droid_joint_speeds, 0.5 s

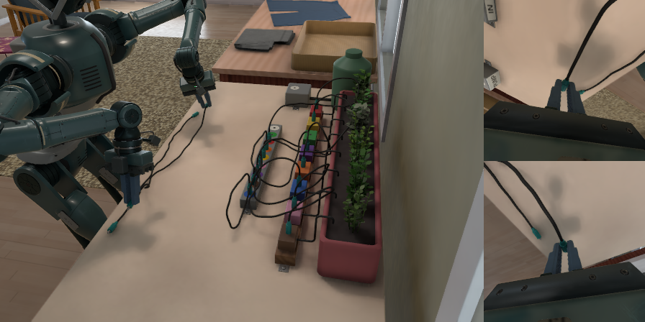R joints 104 73 -109 127 -104 96 -27, 363 -362 108, 5 -32 -95, 98 -16 11, 12. L joints 111 35 -118 122 -93 89 10, 385 197 104, 11 37 -92, -95 -24 -21, 12. Torso joints 325. Base. Camera 846 -1152 780, -21 81 -54, 97 23 -3

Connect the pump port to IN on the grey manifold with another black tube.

[0.04, -0.45, 0.27, -0.16, 0.36, -0.22, 0.52, 1.00, 0.16, 0.46, 0.08, -0.03, -0.14, -0.13, 0.05, 1.00, 0.003, 0.000, 0.000, 0.000]
